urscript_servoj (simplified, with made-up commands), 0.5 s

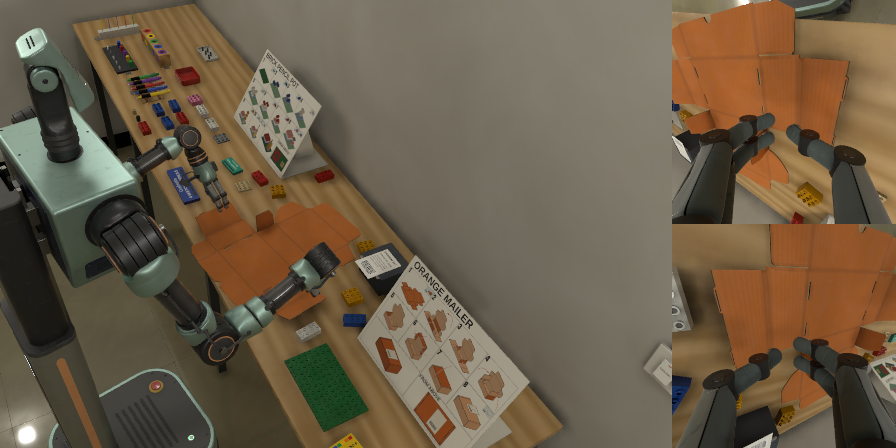R joints 13 14 94 42 -96 -85, 513 -207 851, 13 46 -88, -6 89 46, 12, tips 0 -11 143, 12 18 147, -12 18 147. L joints 11 13 97 42 -97 -85, 498 202 850, 12 -47 -88, 8 89 -46, 12, tips 0 11 143, 12 -18 147, -12 -18 147. Torso joints 744. Base. Camera -194 -1079 2158, 49 53 -69, 77 -63 6
right: servoj([0.2241, 0.2396, 1.6348, 0.7266, -1.6822, -1.4819])
right: rq_move(231)
right: set_thumb([0.000, -0.011, 0.143])
right: set_index([0.012, 0.018, 0.147])
right: set_middle([-0.012, 0.018, 0.147])
left: servoj([0.1849, 0.2339, 1.6872, 0.7246, -1.6991, -1.4853])
left: rq_move(231)
left: set_thumb([0.000, 0.011, 0.143])
left: set_index([0.012, -0.018, 0.147])
left: set_middle([-0.012, -0.018, 0.147])
set_torso([0.744])
set_base([0.000, 0.000, 0.0000])

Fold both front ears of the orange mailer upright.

right: servoj([0.0326, 0.3161, 1.8909, 0.8091, -1.6875, -1.3822])
right: rq_move(214)
right: set_thumb([0.000, -0.019, 0.145])
left: servoj([0.0269, 0.3028, 1.9007, 0.8004, -1.7033, -1.3995])
left: rq_move(215)
left: set_thumb([0.000, 0.018, 0.145])
left: set_index([0.012, -0.018, 0.146])
left: set_middle([-0.012, -0.018, 0.146])
set_base([0.000, 0.000, 0.0001])
